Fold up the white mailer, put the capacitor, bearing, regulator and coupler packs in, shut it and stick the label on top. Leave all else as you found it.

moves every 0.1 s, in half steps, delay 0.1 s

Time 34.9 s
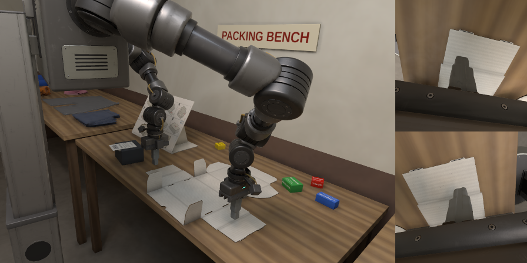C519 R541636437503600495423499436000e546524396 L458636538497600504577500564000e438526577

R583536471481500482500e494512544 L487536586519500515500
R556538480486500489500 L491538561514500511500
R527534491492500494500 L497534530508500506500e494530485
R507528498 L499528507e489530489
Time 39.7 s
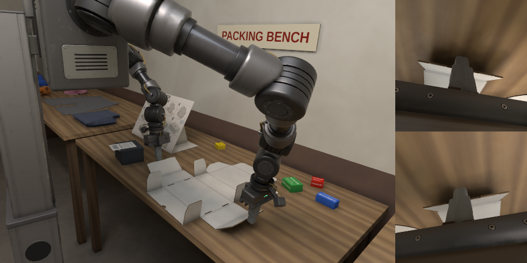C519 R548634440487598516423500436000e546522387 L462635544514598484577499564000e418526588

R465440541530500526500 L536440457468500475500e459478524
R459440549529500525500 L542438449471500475500e471486515
R454448556522500517500 L547448443479500481500
R452464559514500511500 L547466440486500489500
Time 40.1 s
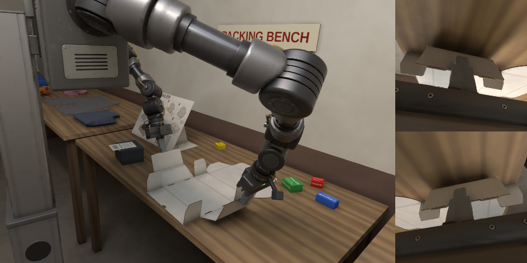C519 R541624448473591532423500436000e546520381 L469624536528591468577499564000e413523591

R451490563503500502500 L548492438496500499500
R449514562494500495500e503518558 L549514440505500506500
R449514562487500490500e503514571 L552512439513500510500
R449502562486500489500e503508578 L552502439516500512500
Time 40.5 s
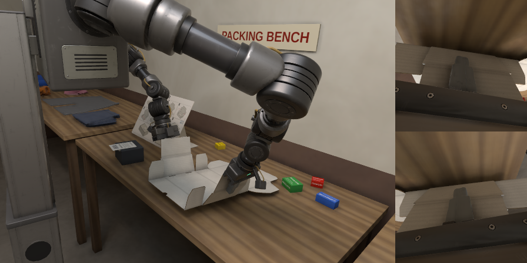C519 R530623462474591531423500436000e547522390 L480623522526591468577500564000e426526584

R452500559489500491500 L550500442513500510500
R458506551494500495500 L540506448508500506500
R468508538497500498500 L529508462e545508462
R480504525 L520504475e528502476
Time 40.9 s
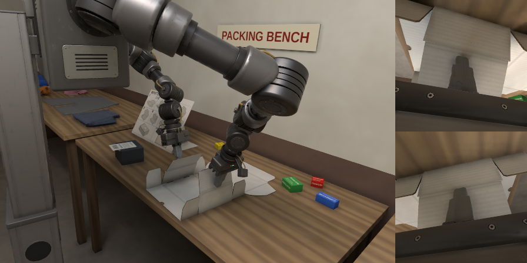C519 R521624472478594526423499436000e546525403 L489624511522594474577500564000e441528574

R490494510498500499500 L509494492503500500500
R500478500497500498500 L500478500503500502500
R509456489494500495500 L491456511506500505500
R516438479491500493500 L482438519509500507500
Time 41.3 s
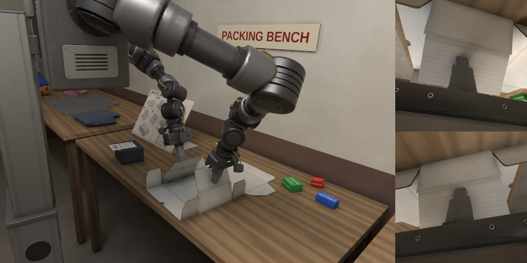C519 R521619473480595524423499436000e547522404 L489620511520595476577500564000e444524574

R522430472489500489500 L476428527513500510500
R526432467486500489500 L474432530514500511500e520438513
R521450473489500491500 L479450527511500509500e517448508
R515468484492500494500 L485468519508500506500
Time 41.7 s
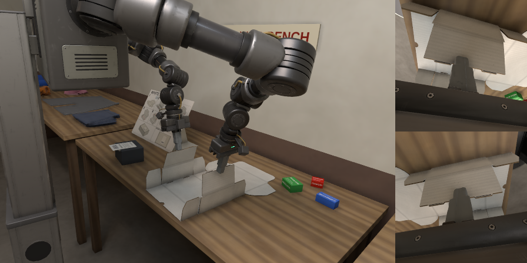C519 R525607468486598517423500436000e550514403 L485608516515597483577499564000e446516576

R506486492 L491486511
L496494505
hold
R500500500
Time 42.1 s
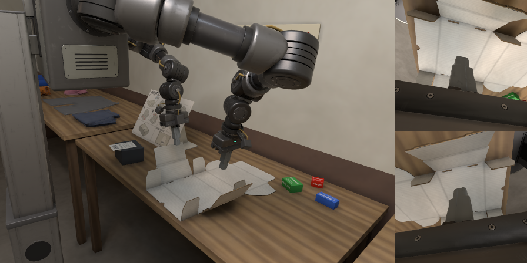C519 R526604466488598514423500436000e551510403 L483605518513598486577499564000e448511577

hold
R498502503500500500540 L495502496500500500540
R492506514500500500540 L489506491500500500540
R481512531498500499540e495506542 L473514482500500503540
R470520552498502499540 L457524474502502501540
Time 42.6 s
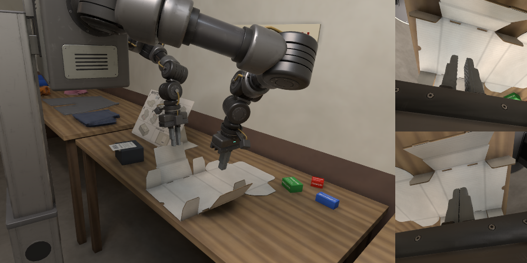C519 R524606469488598514423500436014e550511407 L481606516512598486577499564027e448513577

R460528568497502498540 L441534465502502501540
R452534579497502498540 L431540459502502501540
R448534586497502498540 L433546459503502502532
R448534586497502498540 L443558463506502505500e508552463
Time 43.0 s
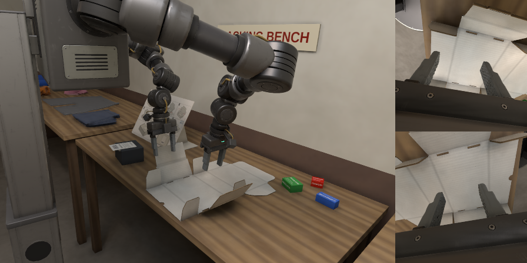C519 R517611482489599512422500437065e547516420 L470612509512598487578499563078e447519574

R449540585497502498538 L458570470508502506500e510554457
R451552576 L473576482508500506500e503554460
R458566564 L488576493506500505500e495548468
R466582547 L494570501505500504500
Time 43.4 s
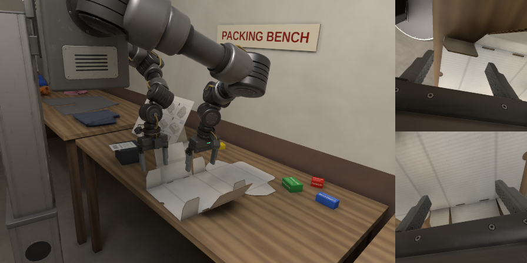C519 R506621499490599510421499438110e536523440 L462627504507599492578499562088e448530567

R478588528501500498500 L498554503
R490588510 L499536502502500501500
R499576502e462538513 L500518500
R501558498 L501508498
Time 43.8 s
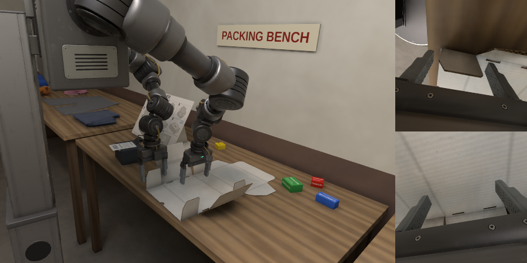C519 R502640504491599510421499438110e522536448 L462637504506600494579499562088e446537563

R503536500
R501520498
R500510500
R498508499
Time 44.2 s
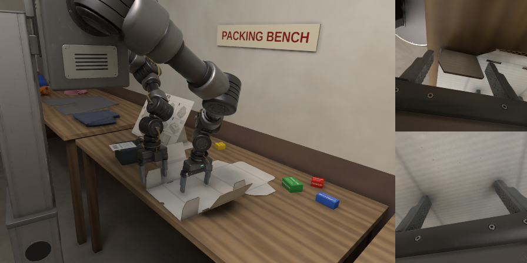C519 R503645504491599511421500438110e520538449 L462638504506600494579499562088e446538563

R500510500
R500512500
R500516500
R500520500
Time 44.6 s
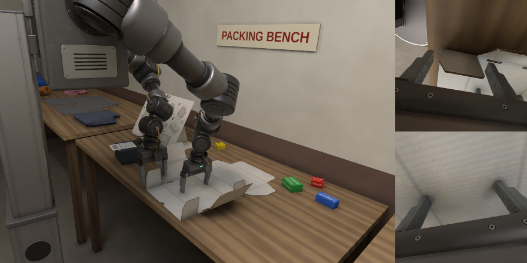C519 R502646504491599511421500438110e519539449 L462637504506600494579499562088e446538563

R500522500
R501526498
R501528498 L503500502
L506500505
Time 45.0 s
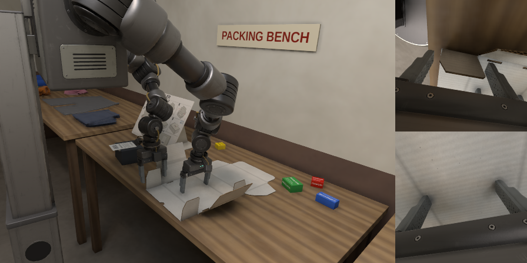C519 R502646504491599511421500438110e518539450 L461637504506600494579499562088e446538562

L511500509
L517500513
L524490518
L532474525
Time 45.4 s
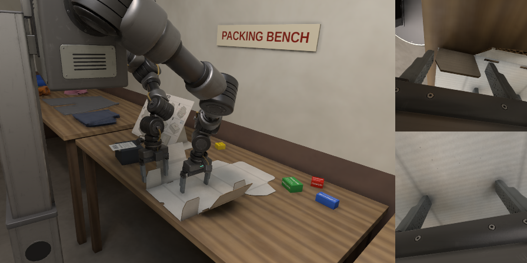C519 R502646504491599511421500438110e518539450 L464637506506600494579499562089e446536563

L538464532
L548464540
L555472543
L561484545e514466511
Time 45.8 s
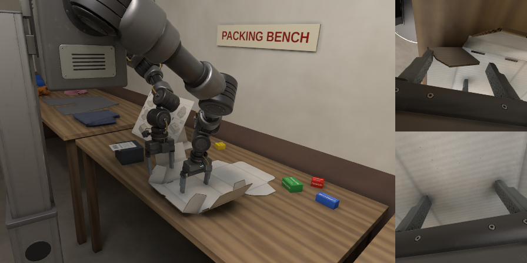C519 R502646504491599511421500438110e518539450 L470629511505600492579501562091e448529567

L561498545e514476505
L561510545e510486500
L550518536
L536522525
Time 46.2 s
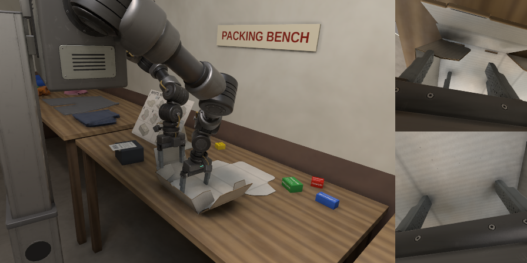C519 R502646504491599511421500438110e518539450 L480627518504600492579502562089e450525568

L522522514
hold
hold
hold
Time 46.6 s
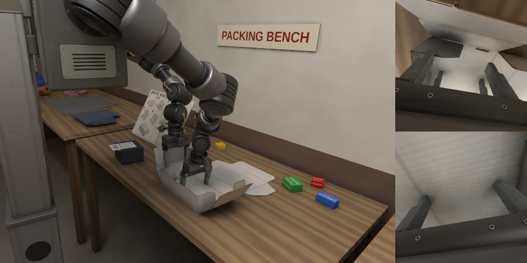C519 R502646504491599511421500438110e518539450 L483628520505600493579501562088e451525567

R500514500500500500460
R498496499500500500460
R495460496502500501460
R491420493502500501460
R478398480502500501460e557446476
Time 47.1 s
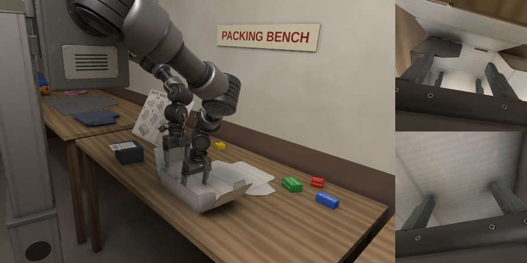C519 R502641504491599511421500438082e524535447 L484628520504600492579501562088e451525567

R458400463500500500460e550450475
R438428447500500500466e532474475
R425460440
R432500445
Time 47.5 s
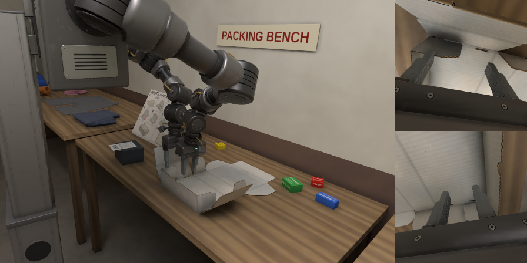C519 R492623495492599511421501438026e531529442 L484628520505600493579501562088e451525567

R445530457
R470554477
R489564491
R501554498
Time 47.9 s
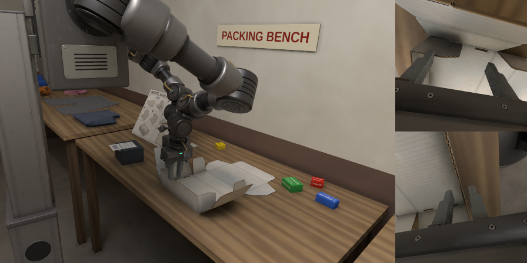C519 R483630488491599511421500438026e528537439 L484628520505600493579501562087e451524567

R500536500
R500516500
R500506500
hold
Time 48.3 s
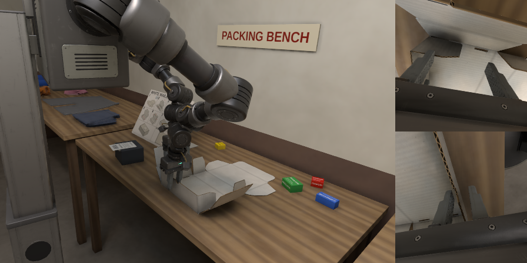C519 R483636488491599511421500438026e526540439 L484628520505600492579501562087e451524567

hold
hold
R500500500500500500474
hold
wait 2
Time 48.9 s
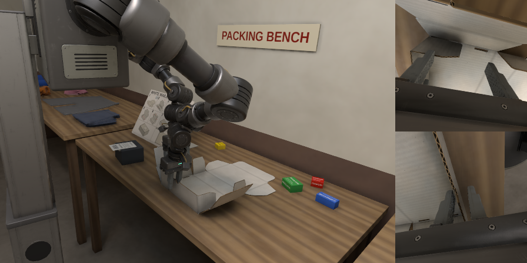C519 R483636488491599511421500438016e526539439 L484628520505600493579501562087e451524567

hold
hold
R500500500
R503500502
R505500504 L498508499
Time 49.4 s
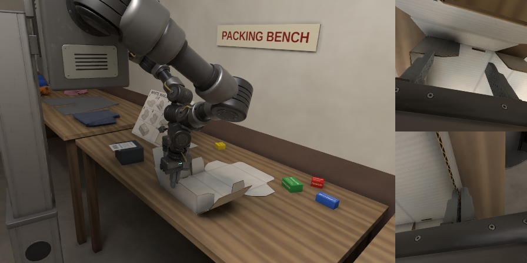C519 R483636488491599511421500438003e526539439 L484629520505600493579501562088e451525567

R508500506 L502498501
R509500507 L507486508505500496500
L522468520508500496500
R503502502 L541458535509500495500
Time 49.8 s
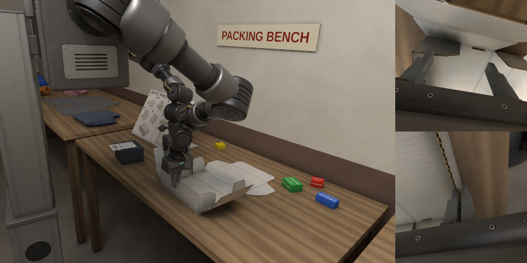C519 R485636489492599511421500438003e526539439 L485626522506600496579498562088e452523568

R500502500 L562470551512500494500
L578492563515498494500e529476482
L583508567515498497500
L575518563514500495500
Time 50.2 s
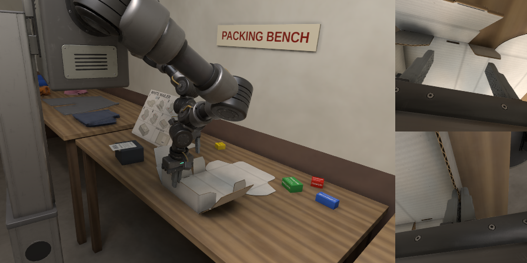C519 R485636489492599511421501438003e526539439 L500623534510599505578489562088e457518565

L545538543508500496500
L517558521504500498500
L499568507
L495564504
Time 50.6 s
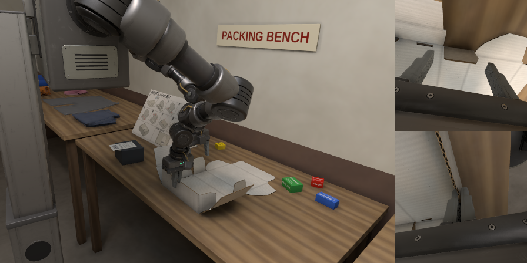C519 R485636489492599511421500438003e526539439 L506631540511599508578486561088e458521561

L496546502
L497528500
L497512498
L494504498
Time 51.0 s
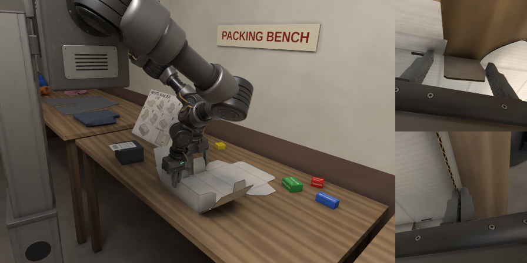C519 R485636489492599511421500438003e526539439 L505639540511599509578486561088e457529557

L491502493
L485500491
L477490484498500503500e499490512
L469478478494500508500e499482517
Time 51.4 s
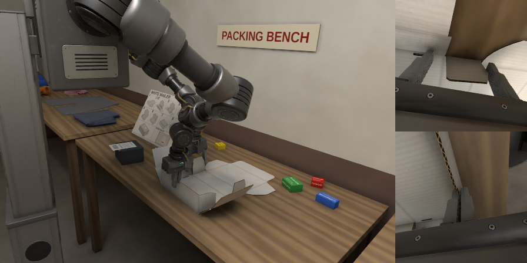C519 R484636489491599511422500438003e526539439 L503639539512599509577485561090e457529557

L462468473490500513500e501476518
L458460470488502516500
L453462463487502517500
L450470456488502516500
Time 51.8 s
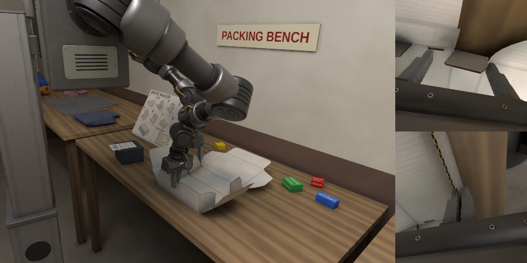C519 R484636488490599509423498437004e526539439 L496631534504600503578495562090e456523563

L453484453491500511500
L464490462
L475498470498500503500
L485500481
